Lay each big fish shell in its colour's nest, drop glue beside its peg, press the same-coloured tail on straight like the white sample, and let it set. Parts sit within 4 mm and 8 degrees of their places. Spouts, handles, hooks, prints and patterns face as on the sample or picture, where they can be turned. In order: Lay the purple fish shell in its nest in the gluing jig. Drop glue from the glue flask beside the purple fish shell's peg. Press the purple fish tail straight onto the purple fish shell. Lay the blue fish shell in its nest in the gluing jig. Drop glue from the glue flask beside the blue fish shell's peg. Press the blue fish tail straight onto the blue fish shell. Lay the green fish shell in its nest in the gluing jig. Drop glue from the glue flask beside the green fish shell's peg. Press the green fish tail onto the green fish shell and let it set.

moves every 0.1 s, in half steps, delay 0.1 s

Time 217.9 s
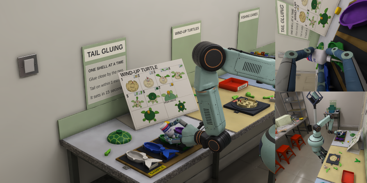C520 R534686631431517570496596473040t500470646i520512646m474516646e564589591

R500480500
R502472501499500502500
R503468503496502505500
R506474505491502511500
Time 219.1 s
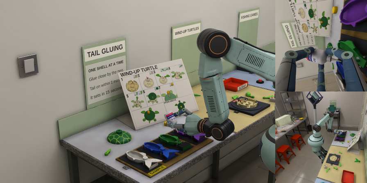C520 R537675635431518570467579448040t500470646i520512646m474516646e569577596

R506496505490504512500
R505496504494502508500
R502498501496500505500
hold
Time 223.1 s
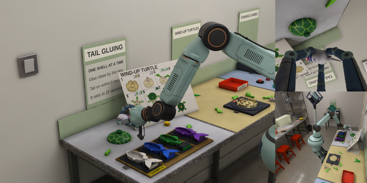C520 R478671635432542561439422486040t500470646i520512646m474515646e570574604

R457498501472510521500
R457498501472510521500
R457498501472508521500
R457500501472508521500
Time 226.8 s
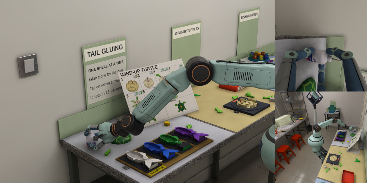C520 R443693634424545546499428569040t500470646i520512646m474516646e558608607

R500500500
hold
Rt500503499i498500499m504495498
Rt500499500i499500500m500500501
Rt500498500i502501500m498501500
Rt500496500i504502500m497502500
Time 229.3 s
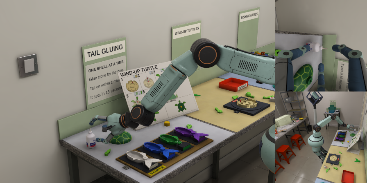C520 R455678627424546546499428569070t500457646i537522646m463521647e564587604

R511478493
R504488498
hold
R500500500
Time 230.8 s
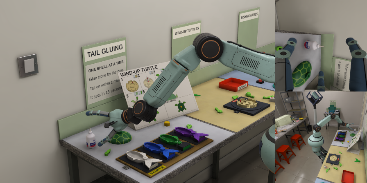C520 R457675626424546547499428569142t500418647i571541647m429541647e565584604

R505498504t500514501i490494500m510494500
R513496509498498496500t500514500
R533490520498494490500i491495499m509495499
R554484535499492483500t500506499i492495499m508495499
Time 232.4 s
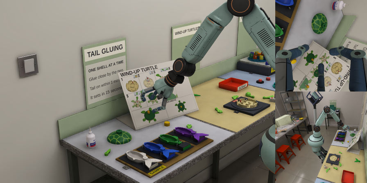C520 R515660659442576530446437556049t500460643i525514633m475514633e603543624

R541494529505494491500t500511492i496498500m504498500
R524498521502498494500t500508496
R512500513501500496500t500506499
R506500505t500505500
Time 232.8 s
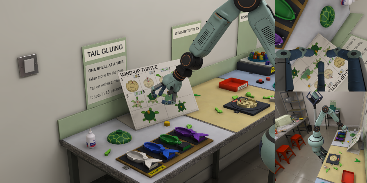C520 R522658665445578530441439552033t500473633i520512633m480512633e607541625

Rt500494502i497498499m503498499
Rt500502500i499500500m500499500
Rt500503499i501500500
Ri501501500m499501500 B500499500
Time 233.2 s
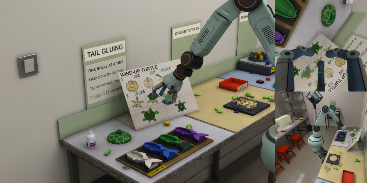C520 R523658665446579530440439552031t500474634i519511632m481511633e607541625

B500495500
B499490500
B499485500
B498480500
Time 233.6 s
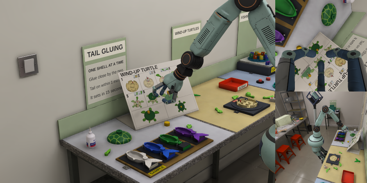C520 R524658667446579530440439552030t500477633i520512633m480511633e609541628

B498476500
B498472499
B498469499
B497467500
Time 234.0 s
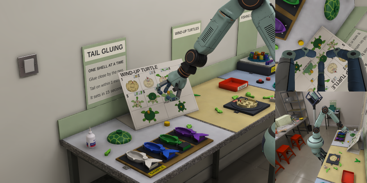C520 R531658677446579530440439552030t500477633i520512633m480512633e616541639

B497465500
B497464499
B497464499
B497464500
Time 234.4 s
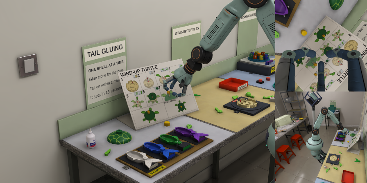C520 R539658690446579530441439552030t500477633i520512633m480512633e624541652

B497465500
B497468500
B498471499
B498474499
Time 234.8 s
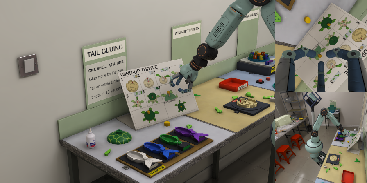C520 R548658703446579530441439552030t500477633i520512633m480512633e632541664

B498478500
B499482500
B499487500
B499492500
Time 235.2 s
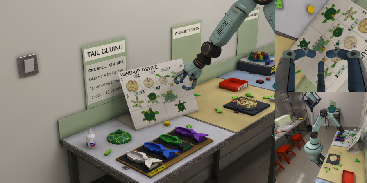C520 R553658711446579530441439553030t500477633i520512633m480512633e637541671

hold
hold
hold
hold
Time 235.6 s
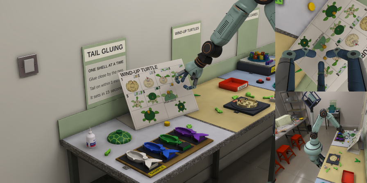C520 R553658712446579530441439552030t500477633i520512633m480512633e637541671

hold
R509500508500498497500
R519498518501496496500
R536498535502494491500
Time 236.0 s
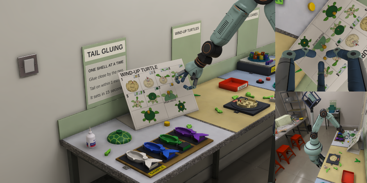C520 R555658713447579530439440552030t500477633i520512633m480512633e638541672

R551500551502492486500
R556502558501490483500
R556506558500490482500
R565512565498488480500
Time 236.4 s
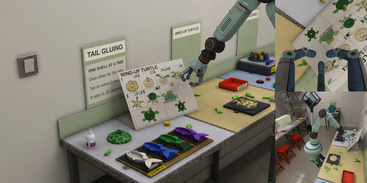C520 R565658723454584528430446547030t500477633i520512633m480512633e643540676

R573514575497486479500
R574516580495486478500
R568518586495488478500
R552522594495488478500
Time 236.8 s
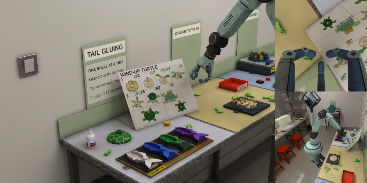C520 R581661739465591520418459540030t500477633i520512633m480512633e645542684

R534524599493490481500
R516530602491492482500
R501536601493494484500
R490544599494496485500
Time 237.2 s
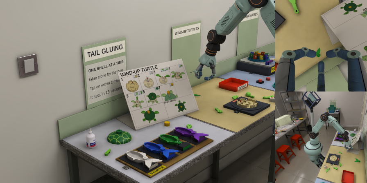C520 R587667760477596512410474536030t500477633i520512633m480512633e640553700

R481550597496498489500
R476556590498500490500
R473562582498502490500
R471566572499504492500
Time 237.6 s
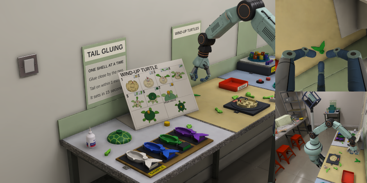C520 R584679781486599508408484536030t500477633i520512633m480512633e632574716

R471564559500504494500
R474558543501504496500
R480546530501502496500
R486532517503502497500
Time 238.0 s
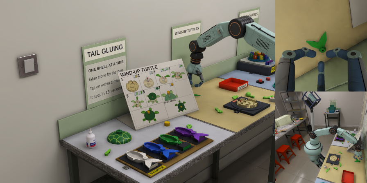C520 R579691792491599507408489538030t500477633i520512633m480512633e628591722

R491520508
R495508503
R497502503500500500500
R499500502
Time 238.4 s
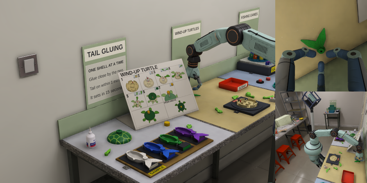C520 R577696794493599507408490539030t500477633i520512633m480512633e627599724

hold
hold
hold
hold
R499506502
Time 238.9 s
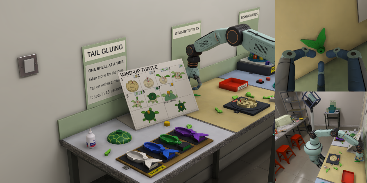C520 R577696795493599507408490539030t500477633i520512633m480512633e627599724

R497514503500498500500
R497524503
R499528502500498500500
R499524502
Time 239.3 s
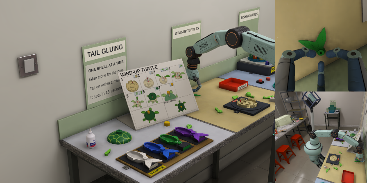C520 R576700795493599507408491538030t500477633i520512633m480512633e626603725

R500520500
R500514500
R500508500
hold
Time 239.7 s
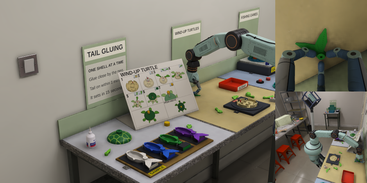C520 R576703795493599507408490538029t500478632i520512633m480512633e626605725

hold
Rt500504501i496497500m504497500
hold
Ri496497500m504497500
Rt500503501i496498500m504498500
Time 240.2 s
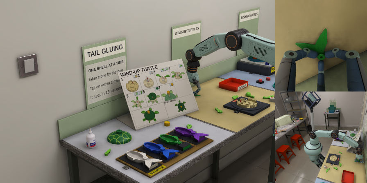C520 R576703795493599507408491538021t500482632i516509633m484509633e626605725

Rt500503501i496498500m504498500
Rt500503500i500500499m505498500
Rt500499500i499499499m501500500
Rt500502498i495497497m504498497
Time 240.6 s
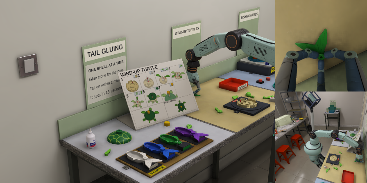C520 R576703795493599507408490538017t500484632i515509633m487508633e626605725

Ri494497497
Ri494497497m504497497
hold
hold
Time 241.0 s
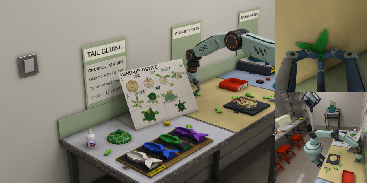C520 R576703795493599507408490538015t500484632i514508632m487507632e626605725

R500490500
R501474498
R505452491504496501500
R511436481508492499500t500503498i495497497m506498497
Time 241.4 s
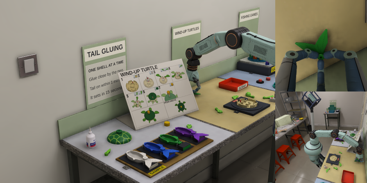C520 R577698794492599508407490537015t500484632i514508632m487507632e626599724

R521428463514488499500t500504498i494496497m506498496
R532434446517484499500i493496496m507497496
R538442427517480499500t500505497m507497495
R537454413516480500500i492495495m508496495
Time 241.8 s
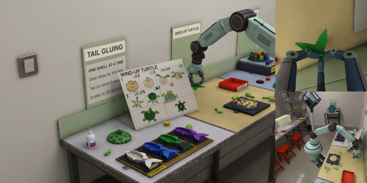C520 R583684784491598519404486524015t500484632i514508633m487507632e630573713

R533462402514482502500m507497495
R528468398512482505500
R521476395509482508500t500506497m508496495
R515484392506486508500i491495494m509496494
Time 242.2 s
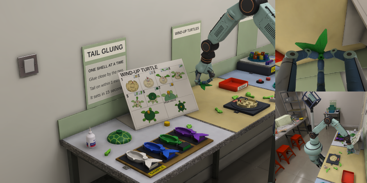C520 R589676762483594528402480509015t500484632i514508633m487507632e636554698

R504488390505488510500t500507496
R492492391504490511500t500506496
R482496394501492514500t500505497i492495495m508496495
R475498393499492517500i493495495
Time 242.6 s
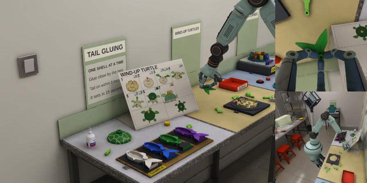C520 R587674739472591530404471500015t500484632i514508633m487507632e640545685

R468500395496494517500i492495494m509496494
R460502396493496518500t500506496i491494494
R453502395489498517500t500507496i489494493m510495493
R451504393487498515500
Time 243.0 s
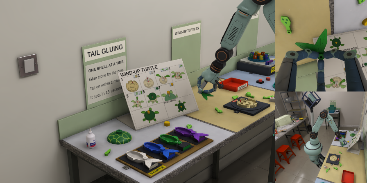C520 R579673716460588525409459499015t500484632i514508633m487507632e639542677

R453506398486498514500
R452506399483500511500t500507495
R450506401482500509500
R452508399483500504500
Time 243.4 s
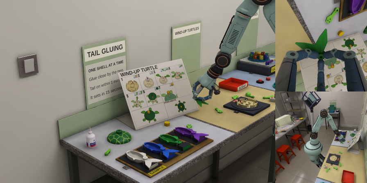C520 R569674695452586516413451504015t500484632i514508633m487507632e635542671

R453510398482500500500
R455512399481500495500
R456514400483500489500
R456516397484502484500
